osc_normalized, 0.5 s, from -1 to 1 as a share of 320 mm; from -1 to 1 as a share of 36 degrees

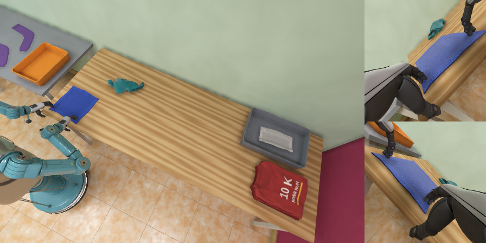R 447 -112 19, 17 3 -98, 98 14 17, 75, tips 15 1 124, 21 92 125, 4 92 125. L 456 110 20, 17 -2 -98, -98 11 -17, 74, tips 15 -2 124, 21 -91 126, 4 -91 125. Base. Camera 232 -999 1296, 43 12 -90, 42 -90 8

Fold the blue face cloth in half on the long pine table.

[0.001, -0.002, -0.027, -0.001, 0.000, 0.014, -0.58, 0.000, 0.000, 0.000, 0.000, 0.000, 0.000, 0.000, 0.000, 0.000, 0.000, -0.006, -0.029, 0.000, 0.000, 0.014, -0.56, 0.000, 0.000, 0.000, 0.000, 0.000, 0.000, 0.000, 0.000, 0.000, 0.000, 0.000, 0.000]
